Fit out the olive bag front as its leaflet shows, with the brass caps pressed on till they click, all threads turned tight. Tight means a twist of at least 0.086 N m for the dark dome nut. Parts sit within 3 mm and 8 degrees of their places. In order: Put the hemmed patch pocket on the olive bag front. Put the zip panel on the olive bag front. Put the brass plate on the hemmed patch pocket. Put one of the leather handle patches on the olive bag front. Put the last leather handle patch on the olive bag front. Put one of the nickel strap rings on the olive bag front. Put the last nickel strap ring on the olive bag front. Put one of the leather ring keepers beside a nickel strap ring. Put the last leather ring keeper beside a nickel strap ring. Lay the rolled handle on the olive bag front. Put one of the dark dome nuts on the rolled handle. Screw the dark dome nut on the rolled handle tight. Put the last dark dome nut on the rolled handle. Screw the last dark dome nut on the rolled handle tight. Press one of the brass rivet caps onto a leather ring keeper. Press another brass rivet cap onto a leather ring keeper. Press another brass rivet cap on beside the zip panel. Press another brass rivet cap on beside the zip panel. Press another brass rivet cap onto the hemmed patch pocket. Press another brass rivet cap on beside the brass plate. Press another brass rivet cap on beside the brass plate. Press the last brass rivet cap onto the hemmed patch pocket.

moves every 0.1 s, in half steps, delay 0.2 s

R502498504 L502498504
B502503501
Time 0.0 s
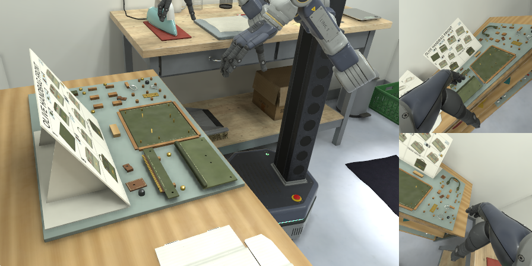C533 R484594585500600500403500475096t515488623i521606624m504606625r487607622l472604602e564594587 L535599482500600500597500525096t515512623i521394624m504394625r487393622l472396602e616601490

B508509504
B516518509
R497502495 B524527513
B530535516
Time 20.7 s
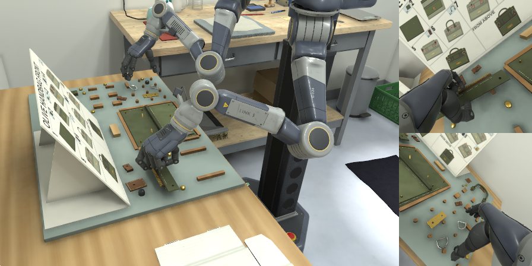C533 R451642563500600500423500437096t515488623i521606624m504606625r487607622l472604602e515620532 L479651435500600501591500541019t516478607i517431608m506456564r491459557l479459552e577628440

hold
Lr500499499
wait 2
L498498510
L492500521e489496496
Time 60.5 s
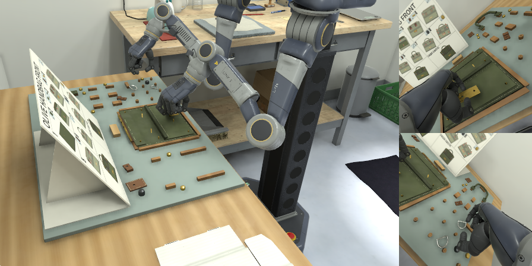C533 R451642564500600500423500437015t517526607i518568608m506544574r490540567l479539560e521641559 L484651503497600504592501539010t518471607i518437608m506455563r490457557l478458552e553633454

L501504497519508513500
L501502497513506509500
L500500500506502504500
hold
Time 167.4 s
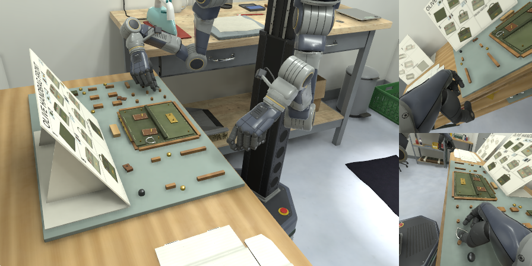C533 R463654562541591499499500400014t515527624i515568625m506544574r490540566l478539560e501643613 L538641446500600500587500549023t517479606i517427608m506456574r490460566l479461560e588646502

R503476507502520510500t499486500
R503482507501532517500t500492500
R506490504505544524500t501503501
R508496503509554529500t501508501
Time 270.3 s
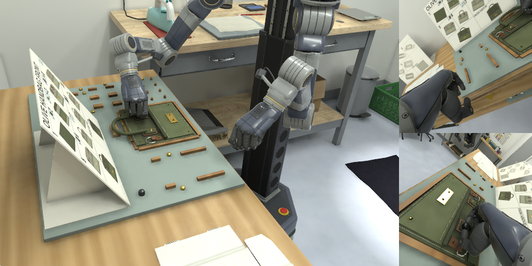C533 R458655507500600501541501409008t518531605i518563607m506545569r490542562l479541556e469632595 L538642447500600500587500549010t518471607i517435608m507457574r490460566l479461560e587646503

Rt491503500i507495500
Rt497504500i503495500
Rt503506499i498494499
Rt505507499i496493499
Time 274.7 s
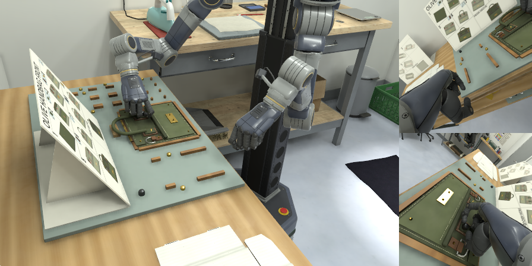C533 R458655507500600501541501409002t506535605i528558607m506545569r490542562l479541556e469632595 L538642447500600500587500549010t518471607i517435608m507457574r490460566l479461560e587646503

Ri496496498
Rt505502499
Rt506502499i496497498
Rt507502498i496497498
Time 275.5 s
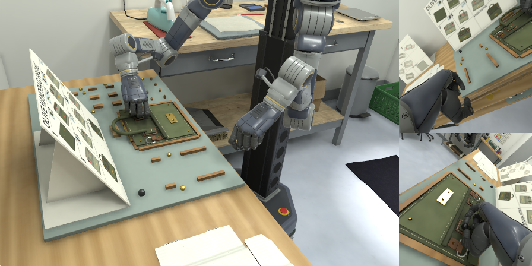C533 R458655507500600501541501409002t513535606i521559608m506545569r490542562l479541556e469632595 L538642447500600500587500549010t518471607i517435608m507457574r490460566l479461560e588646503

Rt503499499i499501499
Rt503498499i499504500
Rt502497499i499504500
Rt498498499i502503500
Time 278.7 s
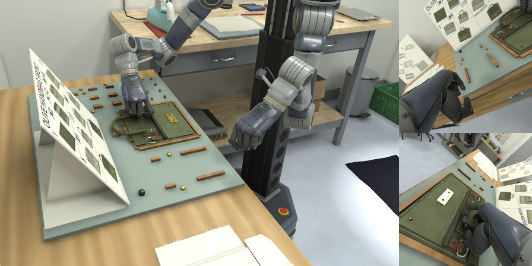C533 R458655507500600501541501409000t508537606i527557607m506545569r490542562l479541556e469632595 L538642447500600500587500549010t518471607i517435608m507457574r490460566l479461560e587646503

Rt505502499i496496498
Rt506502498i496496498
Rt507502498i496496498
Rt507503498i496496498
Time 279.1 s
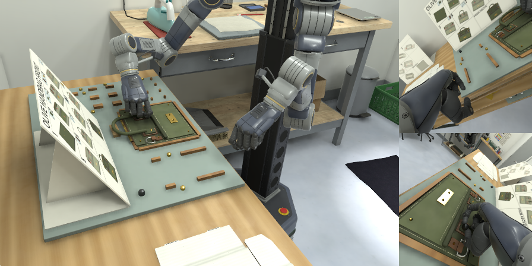C533 R458655507500600501541501409000t509537606i525558608m506545569r490542562l479541556e469632595 L538642447500600500587500549010t518471607i517435608m507457574r490460566l479461560e588646503

Rt507504497i496496497
Rt506504497
hold
Rt502499499i499501499
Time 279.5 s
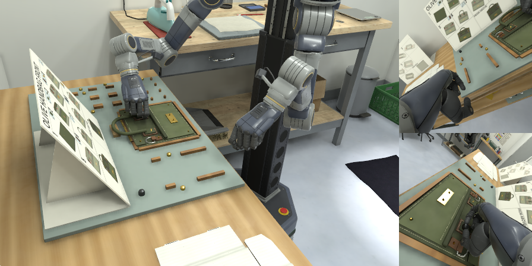C533 R458655507500600501541501409003t514534606i520560608m506545569r490542562l479541556e469632595 L538642447500600500587500549010t518471607i517435608m507457574r490460566l479461560e587646503

Rt502497499i499504499
Rt500497500
Rt496499500i503503500
R499496498t491501500i507501500
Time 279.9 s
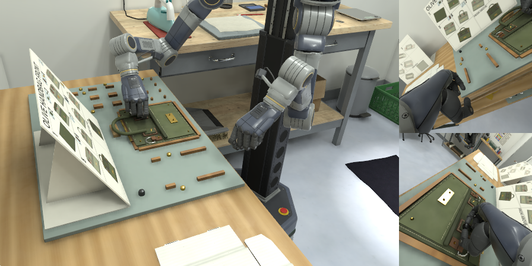C533 R458655507501600501541501409006t518532605i519561607m506545569r490542562l479541556e469632595 L538642447500600500587500549010t518471607i517435608m507457574r490460566l479461560e587646503

Rt489502500i510498501
Rt491503500i507496500
Rt497504500i503495500
Rt503506499i498494499
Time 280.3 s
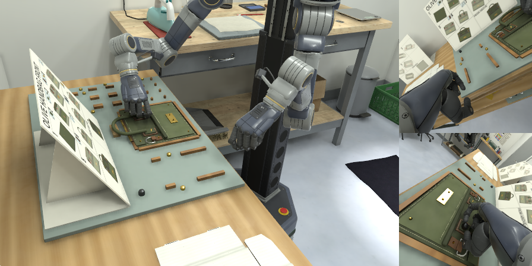C533 R457655507500600501541501409006t508532606i527562607m506545569r490542562l479541556e469632595 L538642447500600500587500549010t518471607i517435608m507457574r490460566l479461560e587646503

Rt505507498i496493498
Rt505505499i496494498
Ri496495498
Rt505503499
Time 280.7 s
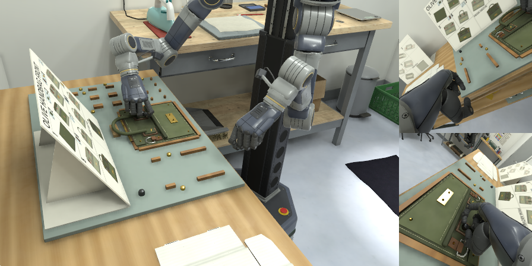C533 R458655507500600501541501409000t508537605i527557608m506545569r490542562l479541556e469632595 L538642447500600500587500549010t518471607i517435608m507457574r490460566l479461560e587646503

Rt506502498i496496497
Rt506502498i495496497
Rt507503498i495496497
R501500502t507504498i496496497
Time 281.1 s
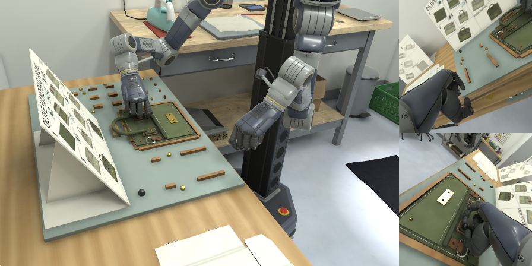C533 R458655507500600501541501409000t509536606i525558608m506545569r490542562l479541556e469632595 L538642447500600500587500549010t518471607i517435608m507457574r490460566l479461560e587646503

Ri497495497
Rt506504497
Rt504499499i499500499
Rt503498499i499503499
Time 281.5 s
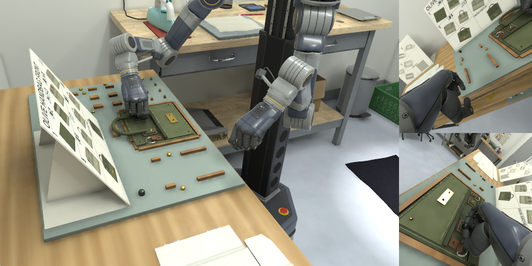C533 R458655507500600501541501409003t514534606i519560608m506545569r490542562l479541556e469632595 L538642447500600500587500549010t518471607i517435608m507457574r490460566l479461560e587646503

Rt501497499i499504499
Rt498498500i501504500
Rt493500500i505502500
Rt489502500i509499500
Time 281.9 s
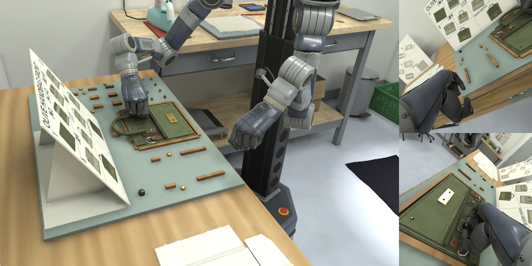C533 R458655507501600501541501409007t518532605i519561607m506545569r490542562l479541556e469632595 L538642447500600500587500549010t518471607i517435608m507457574r490460566l479461560e587646503

Rt489503500i509496500
Rt494504500i505495500
Rt500505500i499494499
Rt505507499i496493498
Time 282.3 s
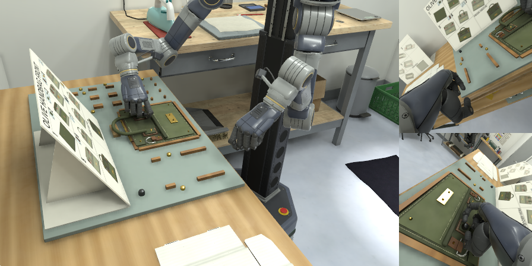C533 R458655507500600501541501409005t506533605i528561607m506545569r490542562l479541556e469632595 L538642447500600500587500549010t518471607i517435608m507457574r490460566l479461560e587646503

Rt506505499i496494498
Ri496495498
Rt505503499
Rt506503498i496496497
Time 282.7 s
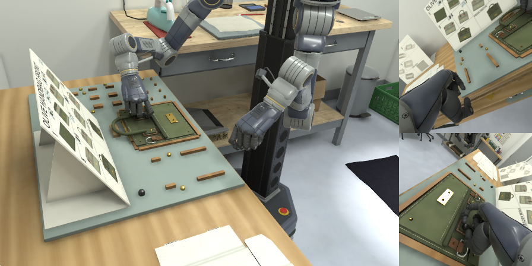C533 R458655507500600501541501409000t508537606i527557608m506545569r490542562l479541556e469632595 L538642447500600500587500549010t518471607i517435608m507457574r490460566l479461560e588646503

Rt507502498i496496497
Ri495496497
Rt507503498
Rt507504498i497495498
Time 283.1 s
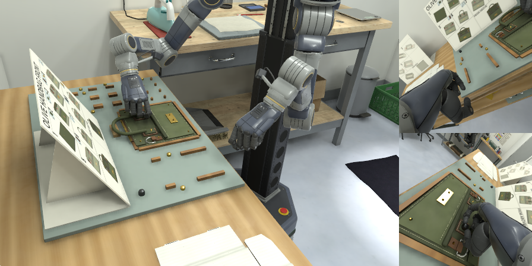C533 R458655507500600501541501409002t511535606i523559608m506545569r490542562l479541556e469632595 L538642447500600500587500549010t518471607i517435608m507457574r490460566l479461560e588646503

hold
hold
Rt504502498i499498498
Rt503499499i498502499
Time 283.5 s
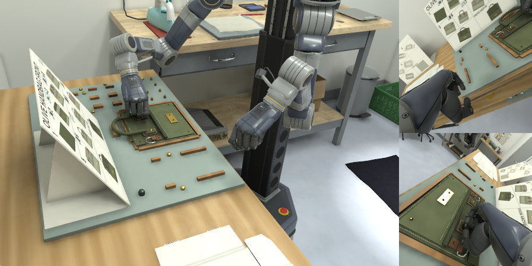C533 R458655507501600501541501409003t515534606i520560608m506545569r490542562l479541556e469632595 L538642447500600500587500549010t518471607i517435608m507457574r490460566l479461560e587646503

Rt503497499i498505499
hold
Rt500498500i499503500
Ri500502500
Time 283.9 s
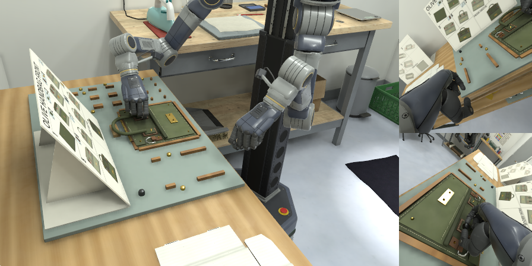C533 R458655507501600501541501409005t517533606i519561607m506545569r490542562l479541556e469632595 L538642447500600500587500549010t518471607i517435608m507457574r490460566l479461560e587646503

Rt499500500
Rt501500500i500501500
Rt500499501i499502501m500499503r500500502l500499501
Rt500498501i499503501m500499504l500498503
Rt500499501i499501501m500499504r500499504l500499503
Rt500505500l500499503
Rt500505500
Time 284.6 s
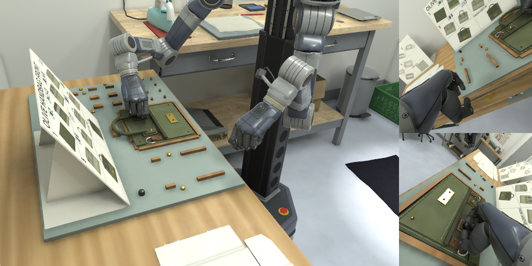C533 R458655507501600501541501409008t518530606i519562607m506544572r490542564l479540557e469632595 L538642447500600500587500549010t518471607i517435608m507457574r490460566l479461560e587646503

Rt500505500
Rt500500499i499500500
Rt501508495i501491496m500500499r500500498l501501498
Rt502516490i502484491m500500497r500500497
Rt503522487i504480487l501500497
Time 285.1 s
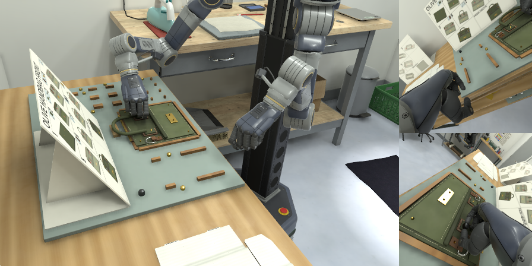C533 R458655507501600501541501409006t518532607i519562608m506544574r490541566l478539560e469632595 L538642447500600500587500549010t518471607i517435608m507457574r490460566l479461560e587646503

Ri502481487m500500497r500500497l501500497
Rt502523487i499481488m500500497r500500497
Rt504523486m500500497r500500497l500500498
Ri503480487m500500497r500500497l500500498
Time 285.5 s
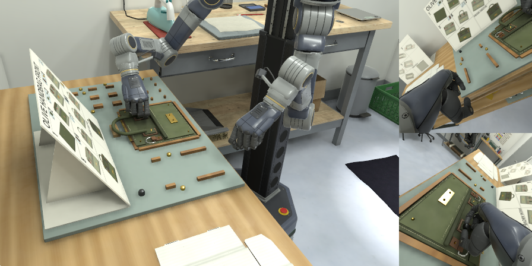C533 R458655507501600501541501409005t516532607i519560608m506544570r490541563l479539556e469632595 L538641447500600500587500549010t518471607i517435608m507457574r490460566l479461560e587646503

hold
R497500497m500500497r500501497l500501498
R499500498
hold
R499498498499500503500m500501497r500501498l500501498
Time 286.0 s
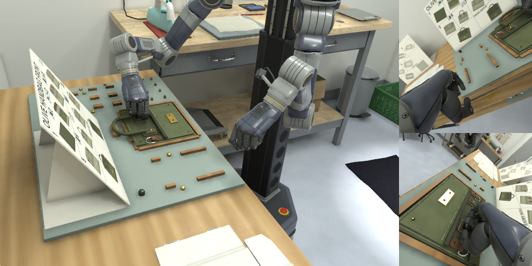C533 R458655507501600501541501409005t516532607i519560608m506544567r490540560l479539554e469632595 L538642447500600500587500549010t518471607i517435608m507457574r490460566l479461560e587646503

hold
hold
Rr499501499l500501499
hold
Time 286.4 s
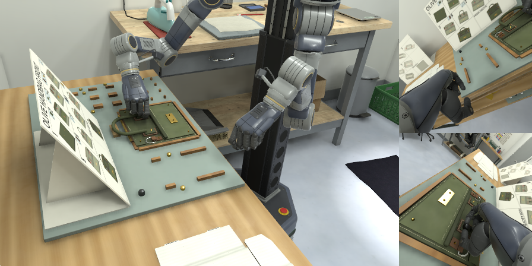C533 R458655507500600501541501409005t516532607i519560608m506545564r490542557l478541552e469632595 L538642447500600500587500549010t518471607i517435608m507457574r490460566l479461560e587646503

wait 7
R499500498501502502500
hold
hold
hold
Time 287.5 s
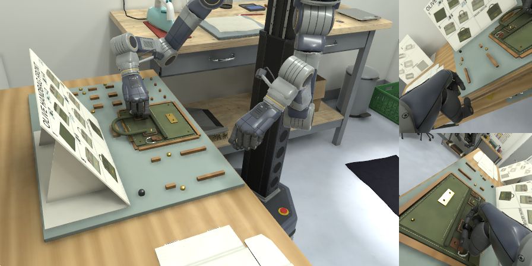C533 R458655507500600502540502408005t516532608i519560608m506545563r490543556l478542551e469632595 L538641447500600500587500549010t518471607i517435608m507457574r490460566l479461560e587646503

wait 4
R497500499499504503500
R497500499499506503500
R497500499498508501500
R497500499498508501500
R500500500500500500500
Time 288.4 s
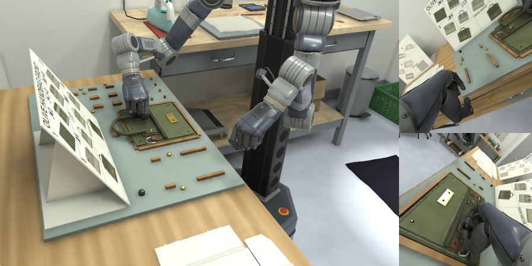C533 R458655507500600502538502407005t516532608i520560608m506545563r490543556l478542551e470633595 L538642447500600500587500549010t518471607i517435608m507457574r490460566l479461560e587646503

hold
hold
hold
hold
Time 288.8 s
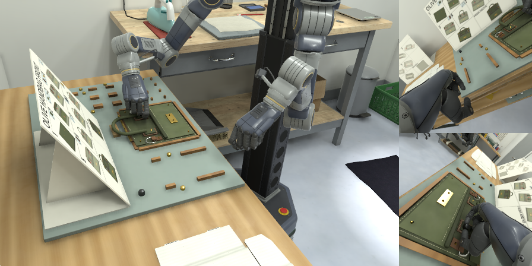C533 R458655507500600502537502407005t516532608i520560608m506545563r490543556l478542551e470633596 L538642447500600500587500549010t518471607i517435608m507457574r490460566l479461560e587646503

Rt505522486
Rt502511494i501490494
Rt500499500i500500501
Rt500498500i500502500
Rt500497500i500503500
R501500502t500495501i500505500
Rt500492501i499511500m500499503r500499502l500499502
Rt500493499i497513500m500499506r500499504l500499503
Rt501496499i497513500l501498506
Rt501499499i496509500m500500506r500499506l501499503
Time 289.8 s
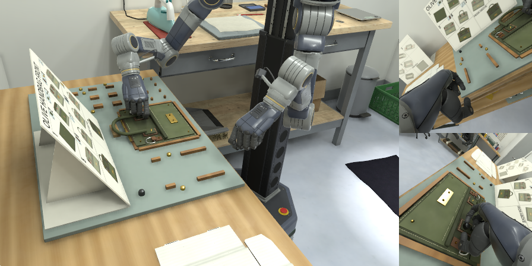C533 R458655508500600502537502407014t516525608i520564607m506544564r490542557l478541552e470633596 L538642447500600500587500549010t518471607i517435608m507457574r490460566l479461560e587646503

Rt501500499i499500500m500500506r500500504
Ri500497500l500500502
Ri500496500m500500503r500500502
Rr500500502
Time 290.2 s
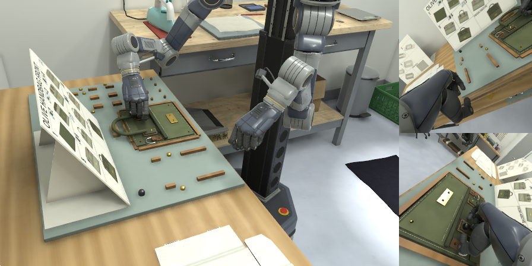C533 R458655507500600502537502407021t517523607i516574608m506544572r490541563l478540556e470633596 L538642447500600500587500549010t518471607i517435608m507457574r490460566l479461560e587646503

Ri500499500l500500502
Rr500499501
Rr500499501
Rl501499501
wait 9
R501498502500498500500
hold
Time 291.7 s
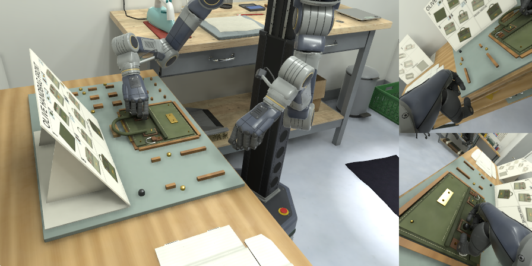C533 R458655507500600502537502407020t517523606i517571608m506544574r490540566l479539559e470633596 L538642447500600500587500549010t518471607i517435608m507457574r490460566l479461560e587646503

R501500502500498500500
hold
R503498501500498500500
hold
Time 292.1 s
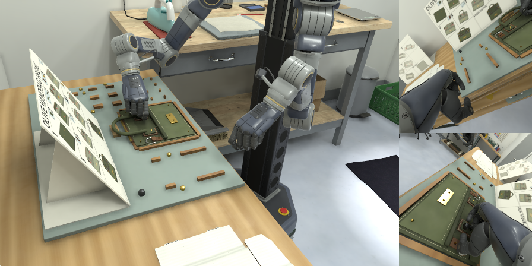C533 R458655507500600502538502408020t517523606i517571608m506544574r490540566l479539559e470633596 L538642447500600500587500549010t518471607i517435608m507457574r490460566l479461560e587646503

R500498500500498500500
hold
R501500502500498500500
hold
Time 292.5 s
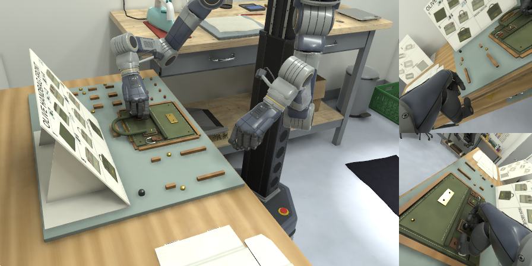C533 R458655507500600502540502408020t517523606i517571608m506544574r490540566l479539559e469633595 L538642447500600500587500549010t518471607i517435608m507457574r490460566l479461560e587646503

R501498502498498501500
hold
hold
hold
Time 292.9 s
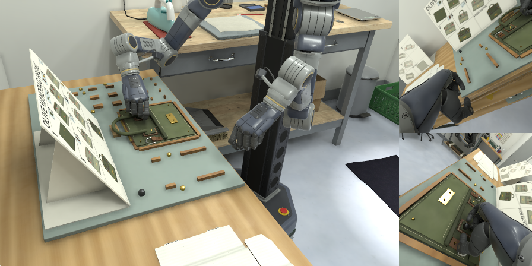C533 R458655507500600501541501409020t517523606i517571608m506544574r490540566l479539559e469633595 L538642447500600500587500549010t518471607i517435608m507457574r490460566l479461560e587646503

Rt501505500i501495500
R500498500
Ri501495500
R498498501498500501500i500498500
Rt500501500
R501498502t500499500i500498500
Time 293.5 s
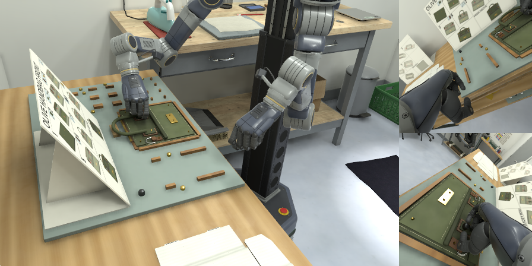C533 R458655507500600501541501409013t517527606i518566608m506544574r490540566l479539559e469632595 L538642447500600500587500549010t518471607i517435608m507457574r490460566l479461560e587646503

Rt500501500i500499500
Rt500501499i500497499
Rt500503500i500496500
Rt500504500i501495500
Ri500501500
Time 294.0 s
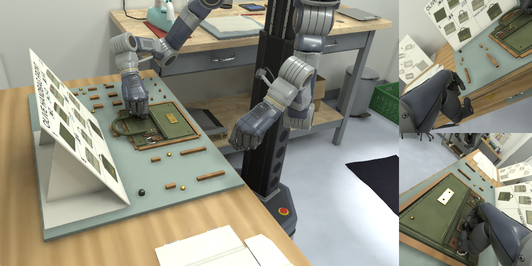C533 R458655507500600501541501409011t518529606i518565608m506544574r490540566l479539559e469633595 L538642447500600500587500549010t518471607i517435608m507457574r490460566l479461560e587646503

Rt500503501
Rt500503500
hold
Rt500503499
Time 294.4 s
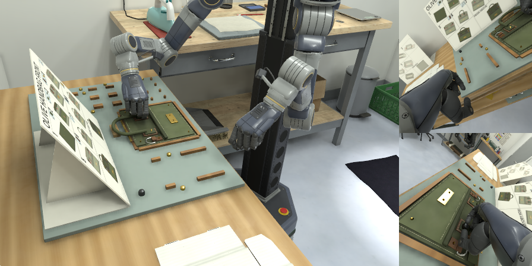C533 R458655507500600501541501409007t518532606i518564608m506544574r490540566l479539559e469633595 L538642447500600500587500549010t518471607i517435608m507457574r490460566l479461560e588646503

hold
Rt500498500
Rt500500499i500497499m500500499r500500499l500500499
Rt500502498i500496498m500500497r500500497l501500497
Rt500502499i500497499
Rm500500497r500500497
Ri500498500m500500497r500500497l500500498
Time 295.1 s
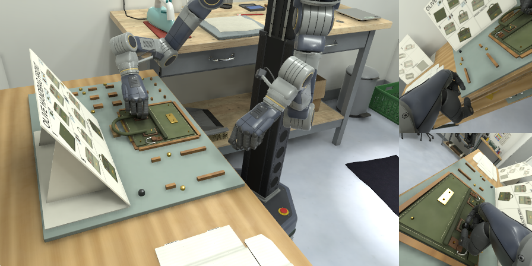C533 R458655507500600501541501409005t517534606i518564607m506544573r490540565l479539558e469633595 L538642447500600500587500549010t518471607i517435608m507457574r490460566l479461560e587646503

Rm500500497l500500498
Rt501502499i501497499m500500497r500500497l500501498
Rt501503499m500500497r500501497l501501498
Ri501496499m500500497l501501498
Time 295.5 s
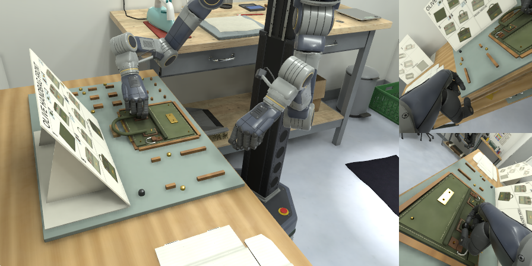C533 R458655507500600501541501409004t517534606i518563607m506544568r490540561l479539555e469633595 L538642447500600500587500549010t518471607i517435608m507457574r490460566l479461560e588646503

Rm500500497r500501498l500501498
Rr500501498
Rt500503499i500496498m500501498l500501499
Rt500504499l500501499
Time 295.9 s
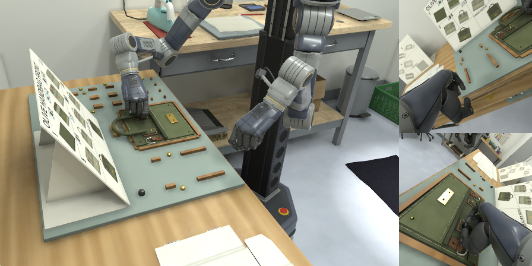C533 R458655507500600501541501409003t518535606i518563608m506544565r490541558l479541553e469633595 L538642447500600500587500549010t518471607i517435608m507457574r490460566l479461560e587646503

Rr500501499l500501499
Rt501504498i501495498
Rm500500499
Rr499501499
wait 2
Ri501497498m500500501r500499501l500500501
Rt500497500i500504500m500500502r501499502l500499502
Rt499497500i501505500m500500503r501499503
Rt495497500i505503500m500500503r500500503l501499502
Rt490500500i509499500m500500503l501500502
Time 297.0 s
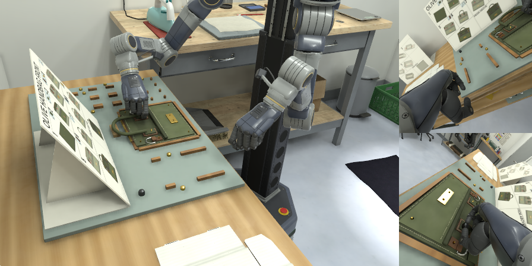C533 R458655507500600501541501409004t518535605i518563607m506545563r490542557l478542552e469633595 L538642447500600500587500549010t518471607i517435608m507457574r490460566l479461560e587646503

Rt488503500i510496500r500500502
Rt492505500i507495500
Rt499507499i502493499m500500501l500500501
Rt505509498i496491497r500500501
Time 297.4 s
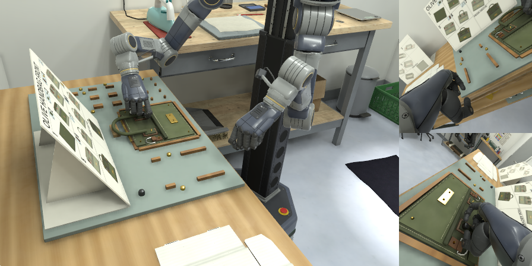C533 R458655507500600501541501409006t509533605i527565607m506545567r490542560l479541554e469633595 L538642447500600500587500549010t518471607i517435608m507457574r490460566l479461560e587646503

Rt508510497i494490496m500500501
Rt507506498i495493497
Rt508506498m500500501
Rt508505497i495493496l500500501
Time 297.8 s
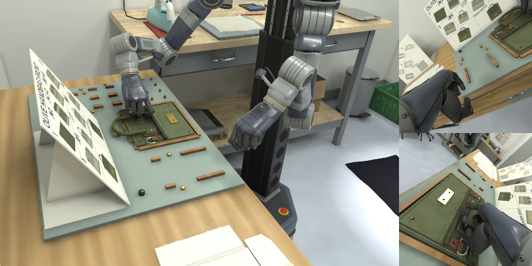C533 R458655507500600501541501409000t507540605i528559607m506545568r490542561l478541555e469633595 L538642447500600500587500549010t518471607i517435608m507457574r490460566l479461560e587646503

Rt508506496i494493495r500499501
Rt508506495
Rt508507495i495492495
Rt508508495
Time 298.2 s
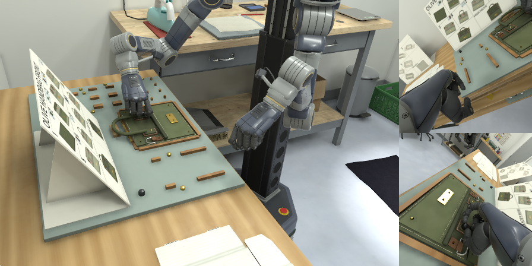C533 R458654507500600500541501409000t511538606i525561608m506545569r490541562l478541556e469632595 L538642447500600500587500549010t518471607i517435608m507457574r490460566l479461560e588646503

Ri498492496m500500501
Rt506509495
Rt502499500i498501500
Rt502497500i499504500
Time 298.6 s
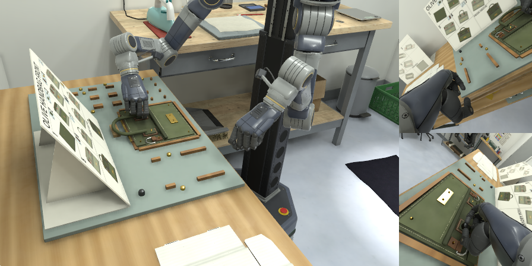C533 R458654507500600501541501409003t517536606i519562608m506545569r490541562l478541556e469632595 L538642447500600500587500549010t518471607i517435608m507457574r490460566l479461560e587646503

Ri499505500
Rt497498499i502504499
Rt491500500i507500500
Rt487502500i511497500
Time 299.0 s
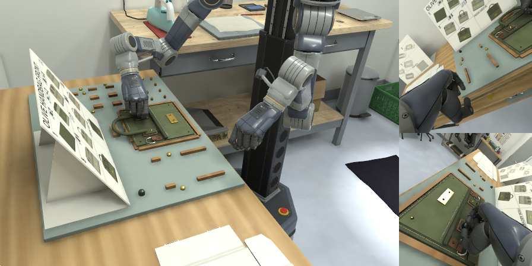C533 R458655507500600501541501409007t519533606i517565608m506545570r490541562l478541556e469633595 L538642447500600500587500549010t518471607i517435608m507457574r490460566l479461560e587646503

Rt488504500i510495500
Rt495505499i505494499
Rt502508499i498492498
Rt507510497i494490496
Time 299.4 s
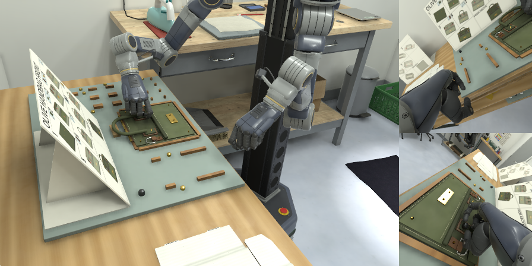C533 R458655507500600501541501409005t507534606i528564608m506545570r490541562l478541556e469633595 L538642447500600500587500549010t518471607i517435608m507457574r490460566l479461560e587646503

Rt509508498
Ri496493497
Rt508506497
Rt508506496i496493496
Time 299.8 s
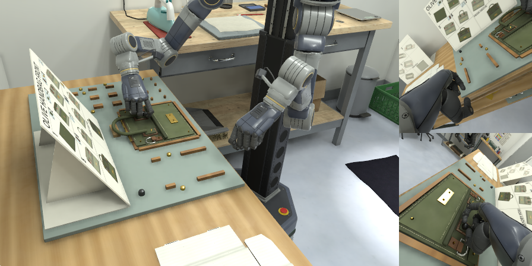C533 R458654507500600501541501409000t507540606i527560607m506545570r490541562l478541556e469633595 L538642447500600500587500549010t518471607i517435608m507457574r490460566l479461560e587646503

Rt508506495i495493495
Rt509507495i495493495
Rt509508495i495492495
hold
